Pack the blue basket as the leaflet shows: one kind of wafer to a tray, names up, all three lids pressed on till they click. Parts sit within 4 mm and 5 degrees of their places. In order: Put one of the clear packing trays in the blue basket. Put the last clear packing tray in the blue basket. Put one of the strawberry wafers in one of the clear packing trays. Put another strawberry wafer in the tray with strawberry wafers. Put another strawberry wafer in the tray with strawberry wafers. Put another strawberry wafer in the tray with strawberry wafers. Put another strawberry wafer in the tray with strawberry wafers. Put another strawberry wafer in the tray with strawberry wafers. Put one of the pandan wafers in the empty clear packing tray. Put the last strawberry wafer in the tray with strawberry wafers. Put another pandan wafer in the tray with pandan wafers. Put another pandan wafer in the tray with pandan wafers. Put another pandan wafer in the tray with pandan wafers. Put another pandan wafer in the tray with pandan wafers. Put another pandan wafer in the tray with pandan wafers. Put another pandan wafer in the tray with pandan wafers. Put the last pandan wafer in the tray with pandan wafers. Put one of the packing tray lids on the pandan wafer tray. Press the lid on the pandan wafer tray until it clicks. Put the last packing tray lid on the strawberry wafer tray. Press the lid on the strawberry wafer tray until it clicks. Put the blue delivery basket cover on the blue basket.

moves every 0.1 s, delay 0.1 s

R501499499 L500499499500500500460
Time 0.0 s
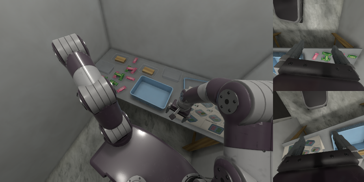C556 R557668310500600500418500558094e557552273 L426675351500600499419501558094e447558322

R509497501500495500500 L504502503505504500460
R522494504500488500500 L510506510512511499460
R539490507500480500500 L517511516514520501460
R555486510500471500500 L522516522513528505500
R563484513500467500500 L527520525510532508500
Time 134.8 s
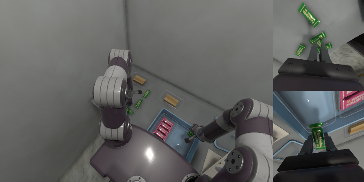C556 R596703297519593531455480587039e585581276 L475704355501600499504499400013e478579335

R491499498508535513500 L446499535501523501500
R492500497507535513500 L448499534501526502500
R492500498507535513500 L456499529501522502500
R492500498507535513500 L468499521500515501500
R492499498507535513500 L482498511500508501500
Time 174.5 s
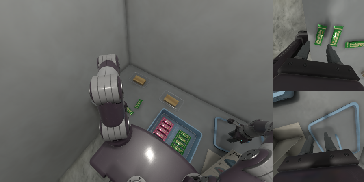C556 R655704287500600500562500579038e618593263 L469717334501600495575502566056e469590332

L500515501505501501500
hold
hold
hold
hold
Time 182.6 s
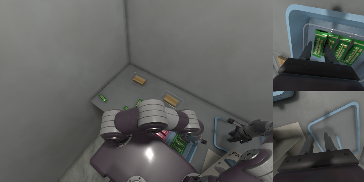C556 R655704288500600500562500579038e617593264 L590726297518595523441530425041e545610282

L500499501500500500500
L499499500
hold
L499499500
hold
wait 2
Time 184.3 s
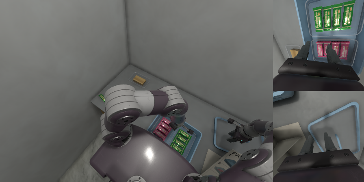C556 R655704288500600500562500579038e617593264 L565704312526596511417528452056e523585296

L450501541503521512500
L449501542503521513500
L449501542503521512500
L450501542503522510500
L449500542503522508500
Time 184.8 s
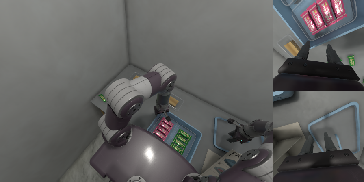C556 R655704287500600500562500579038e617593263 L536704337510599508401510494056e518580317

L450500542503522506500
L451500542502522506500
L451500541501521506500
L454504538501520505500
L459509535500518505500
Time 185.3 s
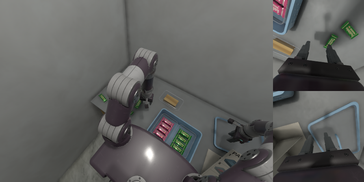C556 R655704287500600500562500579038e617593263 L511706359504600507406502533056e504580338

L467517526499515504500
L477528516498510503500
L487529509498505502500
L494523501498502502500
L497518498498501502500
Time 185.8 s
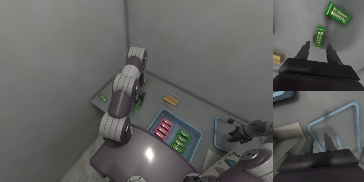C556 R655704287500600500562500579038e617593263 L503718365501600502411500546056e499591353

L499514499498500501500
L499507500
hold
hold
hold
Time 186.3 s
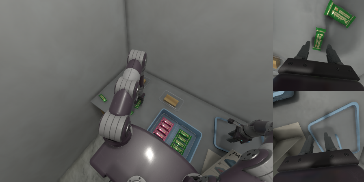C556 R655704287500600500562500579038e617593263 L503721366501600501411501545056e499595354

hold
L499508499501501499500
L499516499
L499518499
L500517499
L500514499
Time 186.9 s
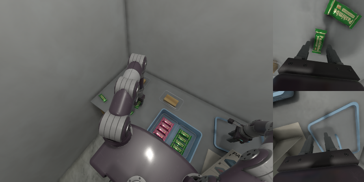C556 R655704287500600500562500579038e617593263 L503729366502600501411501546056e499603354

L499512499
L499508499
hold
hold
L500499499
L500499499500501500481
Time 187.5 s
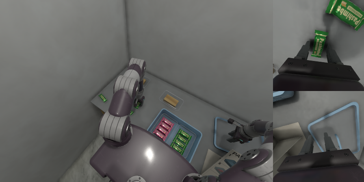C556 R655704287500600500562500579038e617593263 L503733366502600501411501546056e498607353

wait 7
L499500498
hold
hold
hold
L499486498
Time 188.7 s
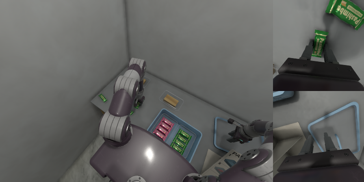C556 R655704287500600500562500579038e617593263 L503733366502600501412501547039e498607354

L499471498
L500457497
L503450492500502500500
L512452481499509500500
L522460469499516501500
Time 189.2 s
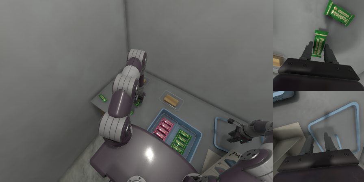C556 R655704287500600500562500579038e617593263 L506711363502600501415501552039e501585350

L529476460499521501500
L533491456499523501500
L536497452498526501500
L538499448497528502500
L540499446495529502500
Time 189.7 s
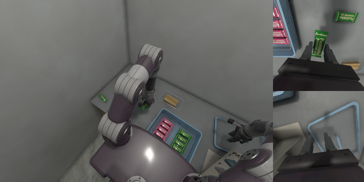C556 R655704287500600500562500579038e617593263 L522704342500600499442500581039e520578334

L542499446493529502500
L542499445492530502500
L541498445490530502500
L542498446490529501500
L541498446490529500500
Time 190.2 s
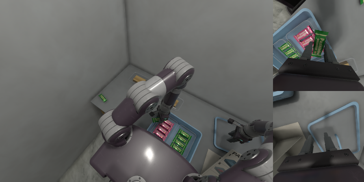C556 R655704287500600500562500579038e617593263 L546704310490599487498513599039e541579311

L541498446490529499500
L542498446491529498500
L541499447491528497500
L540501447490528496500
L530509459492521496500
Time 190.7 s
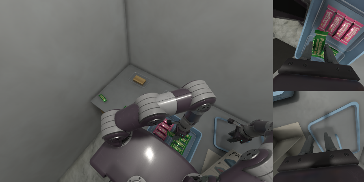C556 R655704288500600500562500579038e617593264 L567704284484597480545526586039e551585290

L516519477496512498500
L506518491498505499500
L502508498
hold
hold
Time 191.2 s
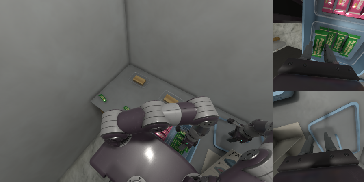C556 R655704288500600500562500579038e617593264 L574711275482596477559529576039e554593286

L499499499500500499500
hold
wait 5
L498499500
hold
hold
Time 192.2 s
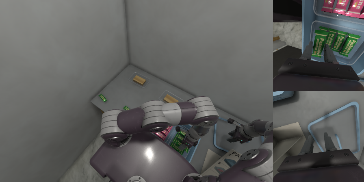C556 R655704288500600500562500579038e617593264 L574711275483596477559529576039e553593286

L499501500
L498510501
L497519500
L497526500500500500500
L497528499
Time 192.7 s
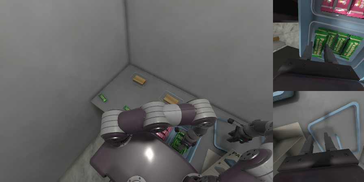C556 R655704288500600500562500579038e617593264 L573719276482596477559529575039e555600286

L497522499
L498513499
L498505499500500500500
L498501500500500500503
L499499500
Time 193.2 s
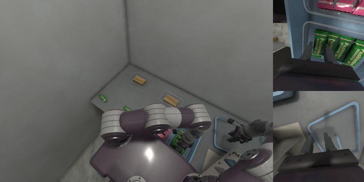C556 R655704288500600500562500579038e617593264 L573726275482596477559530575042e555607286

hold
L499499499
L498499499500500500496
L497499498
hold
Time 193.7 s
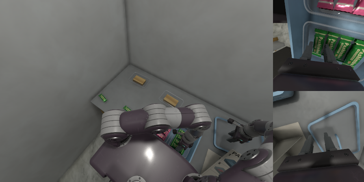C556 R655704288500600500562500579038e617593264 L572726275482596477559530575038e555607286

L498499499
hold
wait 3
L501487503
L503473506
L503461511502499500500
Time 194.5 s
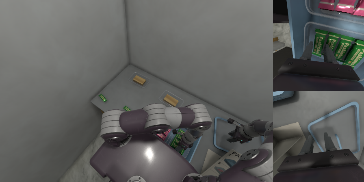C556 R655704288500600500562500579038e617593264 L573720276482596477559529575038e555601287

L499456516505497500518
L483464524507489501500
L465476531509480502500
L452488535509474503500
L446496536509472504500
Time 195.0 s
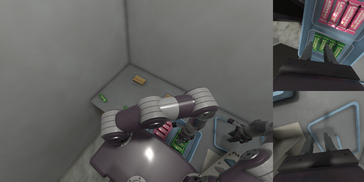C556 R655704288500600500562500579038e617593264 L564704288485598484540520589044e548582295

L444500535509472504500
L444501534508472504500
L446501532507472504500
L446500532506473503500
L446500531504473502500
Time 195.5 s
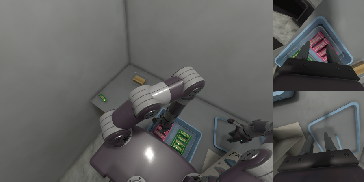C556 R655704288500600500562500579038e617593264 L535704307485598490488508599056e538578313

L445501530502471502500
L444502529501470501500
L444502528500470500500
L446501527500471500500
L448501528500470500500
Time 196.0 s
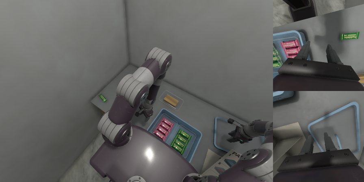C556 R655704287500600500562500579038e617593263 L502704327492598484434507575056e508578340

L449501529500470500500
L450501530500471500500
L450501530500470501500
L449501532501470501500
L447500534506471502500
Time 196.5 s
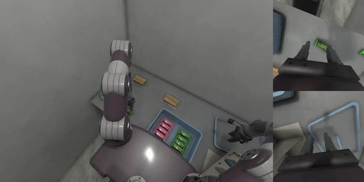C556 R655704287500600500562500579038e617593263 L474705344502598482404507527056e472579349

L444500537512470504500
L443500537512470505500
L443500536510470504500
L444500535506470503500
L444500534502470502500
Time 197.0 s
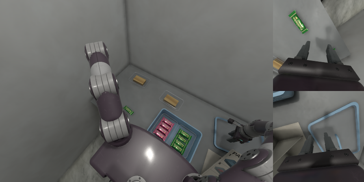C556 R655704287500600500562500579038e618593263 L447705362502600499403502478056e450581346

L444503533500471501500
L446507531500472501500
L458518524501478501500
L472530516501485501500
L485534508501492501500
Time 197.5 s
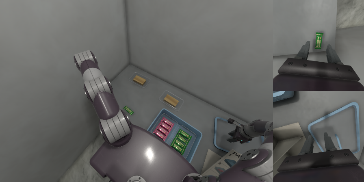C556 R655704287500600500562500579038e618593263 L421711378502600499424501435056e438597346

L495530503501497501500
L499519500
hold
hold
hold
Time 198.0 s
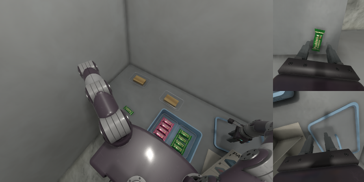C556 R655704287500600500562500579038e618593263 L419722380501600500427501432056e437606347

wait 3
L501499499
hold
L501499498
hold
hold
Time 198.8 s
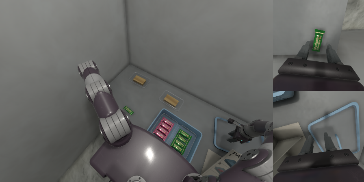C556 R655704287500600500562500579038e618593263 L419722379501600500427501432056e437606347

L501509501
L501518503500501500500
L501519502
L500516500
L500513499
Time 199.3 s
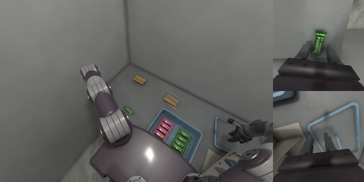C556 R655704287500600500562500579038e618593263 L419730380501600500426500432056e438614347

L500510499
L500505499
hold
L500499499
L500499499500500500481
hold
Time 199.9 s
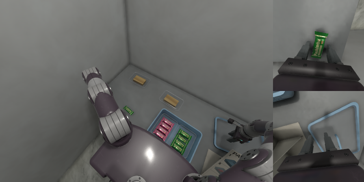C556 R655704287500600500562500579038e618593263 L419733381501600500426501432056e438618347

hold
hold
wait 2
L500486499
L501472499
L501459498499500500500
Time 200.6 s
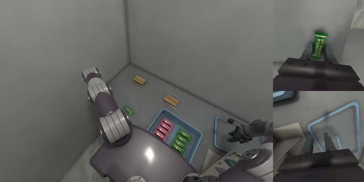C556 R655704287500600500562500579038e618593263 L419728381501600500426500432039e438612347

L504452496498500499500
L514452491497498498500
L525457484497495498500
L539471477497492499500
L550485470496489499500
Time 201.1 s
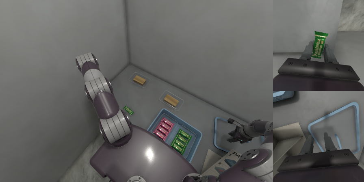C556 R655704287500600500562500579038e618593263 L430706374502600496431499427039e444587346

L555494467496488500500
L556498467497487500500
L556499467497489500500
L553499467497492500500
L543500474501499500500
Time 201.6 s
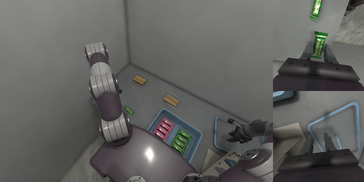C556 R655704287500600500562500579038e618593263 L459704357502600491447493415039e461579347

L532500482505505500500
L526499486506508500500
L524498487507509500500
L529498484507510500500
L537498480506511499500
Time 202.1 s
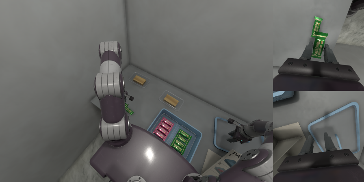C556 R655704287500600500562500579038e618593263 L473704350499600501437501422039e476577342

L542499478505510499500
L547500474504503500500
L552500470504496502500
L553499470507492506500
L553499469509491509500
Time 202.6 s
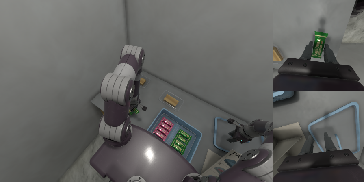C556 R655704287500600500562500579038e617593263 L501704335493599513434505425039e508578332

L553499469508492503500
L555499468506492495500
L557499468504491490500
L557499469502491489500
L557499469501492490500
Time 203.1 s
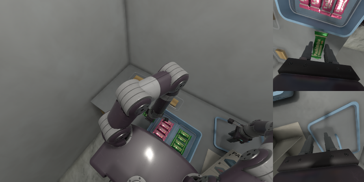C556 R655704287500600500562500579038e617593264 L528704320494597523446516417039e534578305

L557499468500493490500
L558499468499497491500
L558499468499502492500
L558499468499507494500
L557499468500511496500
